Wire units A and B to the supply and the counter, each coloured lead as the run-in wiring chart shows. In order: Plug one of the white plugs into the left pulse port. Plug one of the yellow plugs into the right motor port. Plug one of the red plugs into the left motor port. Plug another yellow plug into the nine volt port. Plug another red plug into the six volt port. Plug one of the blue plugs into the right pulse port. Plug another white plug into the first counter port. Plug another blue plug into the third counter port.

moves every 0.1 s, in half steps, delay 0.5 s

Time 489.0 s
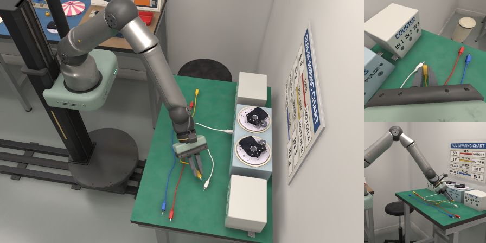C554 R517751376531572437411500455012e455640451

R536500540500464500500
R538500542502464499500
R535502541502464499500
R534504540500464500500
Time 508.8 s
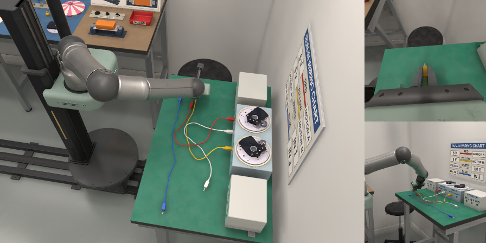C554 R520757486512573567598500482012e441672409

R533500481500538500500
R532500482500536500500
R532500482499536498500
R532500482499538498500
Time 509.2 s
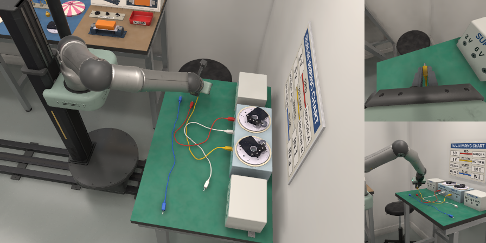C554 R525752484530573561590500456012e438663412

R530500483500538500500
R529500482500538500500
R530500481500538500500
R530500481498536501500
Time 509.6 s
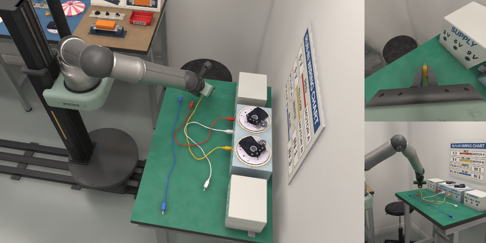C554 R532752480546573551574501433012e440656418

R529498482498536501500
R529498482500538500500
R528502480500538500500
R526504481498538501500
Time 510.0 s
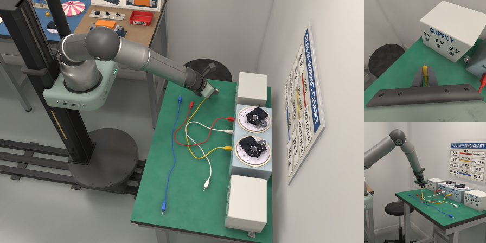C554 R539752476558573536552500414012e444647428

R524506482497538500500
R518508484499536498500
R515510487500534500500
R510508490498524501500
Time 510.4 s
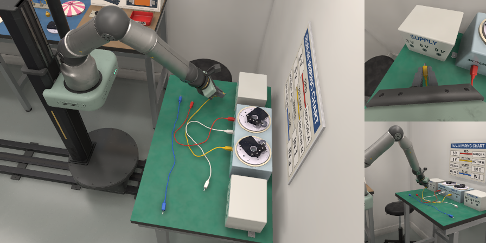C554 R546752472566573518526501403012e450640443

R506504495498516501500
hold
hold
hold
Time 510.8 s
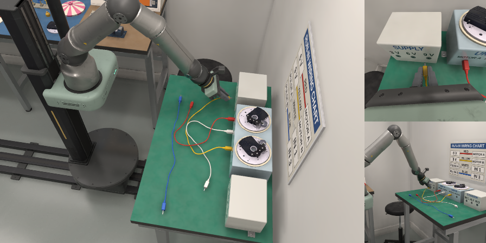C554 R551753468569573499498500400012e457638460

R503502500
R507502500
R509502499
R509500499
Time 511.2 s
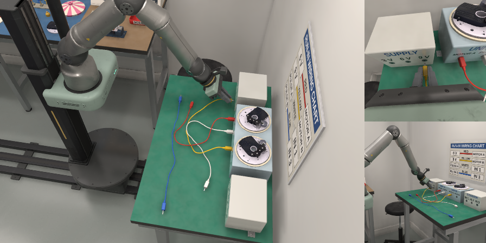C554 R553754466567573489484500401012e460637469

R510500497
R510500497
R513500498
R513500498
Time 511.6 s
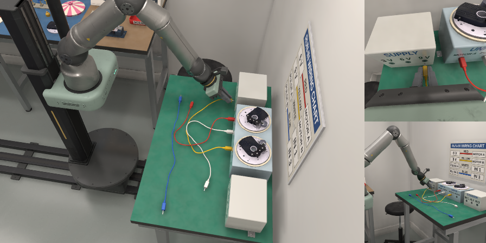C554 R553754466567573489484500401012e460638469

R516500498
R518500497
hold
R513502498
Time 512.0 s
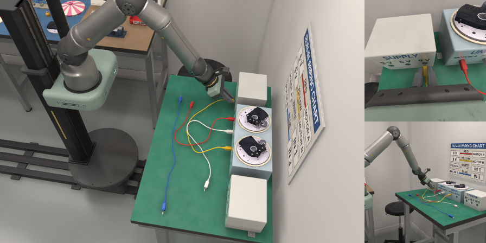C554 R555754466567573489484500401012e461639469

hold
hold
R503500500
R498500501
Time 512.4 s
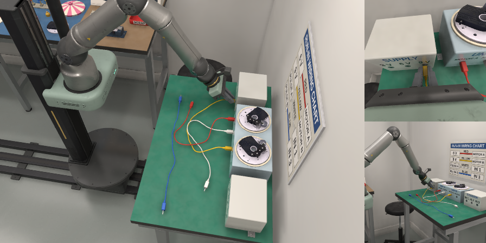C554 R556754466566574489484500401012e462639471

R497500500
hold
hold
R497500500500500500515
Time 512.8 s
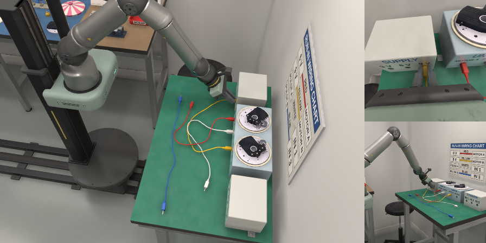C554 R557754465567574489484500401012e462639470

hold
hold
hold
hold
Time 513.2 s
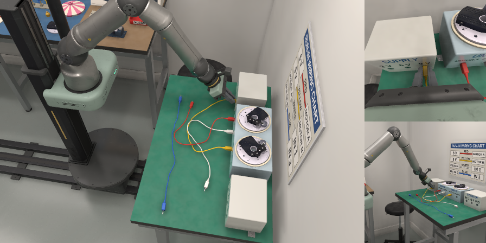C554 R557754465567573489484500401012e462639470

hold
R496490501
R490480503
R479476505500494500500
R469478505500484500500
R464484501500474500500
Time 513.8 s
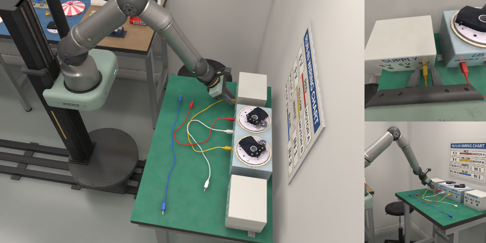C554 R556754465567573489484500401027e462639469

R462492503500468500500
R463498500501466502500
R463500497501464502500
R465500496500464500500
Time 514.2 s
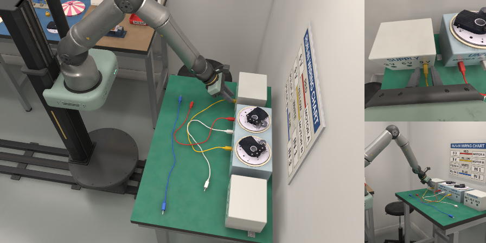C554 R554751466568573490486500401027e459636469

R465500496502464499500
R463500497502464499500
R464502494500464500500
R463502497500464500500
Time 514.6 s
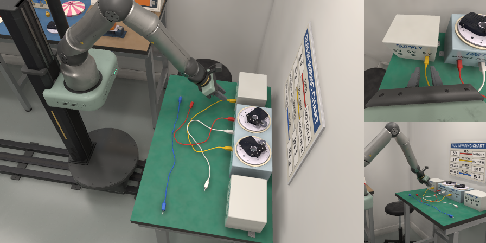C554 R546748466568573505508500400027e450634453

R464500494503464500500
R464500494503464500500
R462500495500464500500
R462500495500464500500
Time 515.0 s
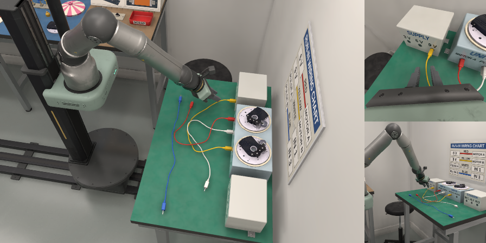C554 R538748466564573523535500406027e441640433

R461500494500464500500
R461502494500464500500
R462504495502464499500e474544467
R464512494503466500500e482546471
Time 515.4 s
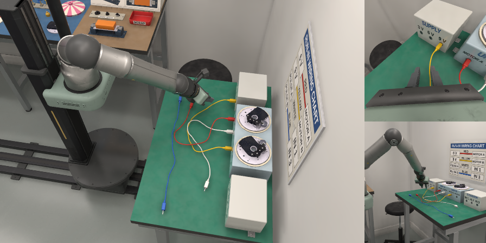C554 R530748464555573540559500419027e430650416

R464520494501466502500
R469524495500466500500
R475526496500468500500
R483520497500476500500
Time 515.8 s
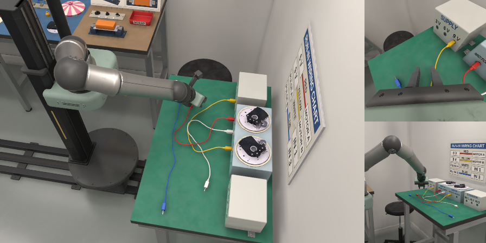C554 R521748463542574553579499438027e422660406

R490512500500486500500
R496504501498494501500
hold
R500500500
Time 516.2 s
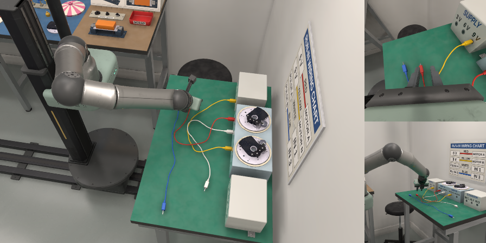C554 R513752462527573563592500461027e419670400

hold
R501502502
R501512509
R505522516
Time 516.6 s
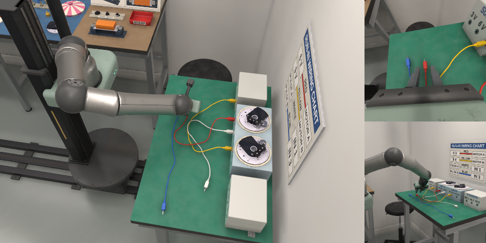C554 R510755462519573566596500473027e420675399

R506528523
R508528524
R505522516
R503514510
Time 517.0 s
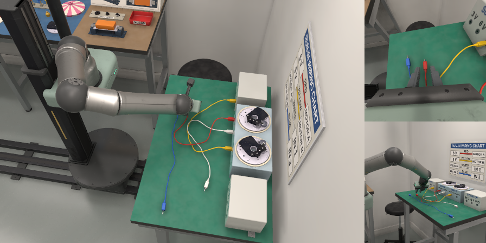C554 R511755462519573565596500473027e421674399

hold
hold
R502500499500500500473
hold
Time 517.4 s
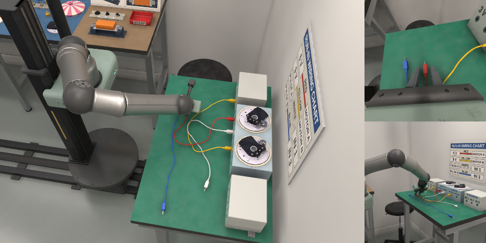C554 R512761467518573565596500473027e425677400

hold
hold
hold
hold
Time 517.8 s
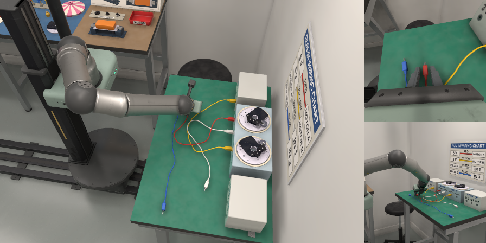C554 R512762468519573565596500473025e426678400

R500482500500502500500
R503464500500506500500
R512452503500516500500
R521450505502526499500
R527456507502532499500
R535468511500536500500
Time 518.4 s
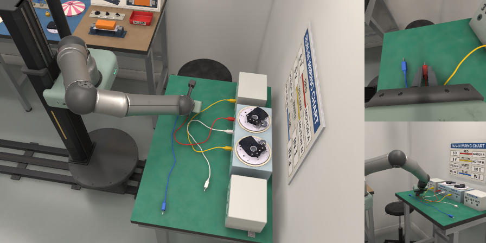C554 R512762467519573565596500473012e426678400

R542482514500538500500
R543492511500538500500
R543498511500536500500
R543500511500536500500
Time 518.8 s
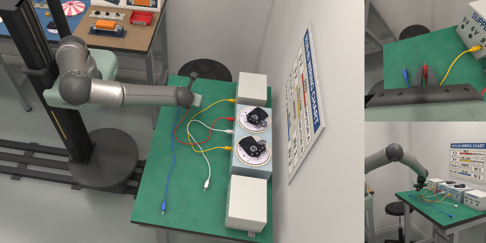C554 R516752468529573562591500459012e424669402

R543500511500538500500
R543500511500538500500
R541500512500536500500
R540500511497536500500
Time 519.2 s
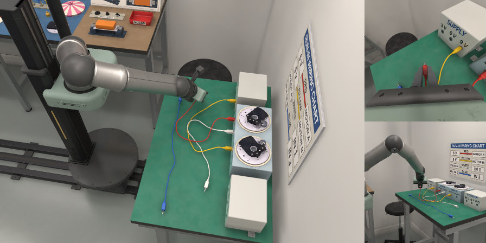C554 R525748471545573552576500435012e427658409

R540500511497538500500
R540500511500538500500
R540500508500538500500
R539502509498536501500
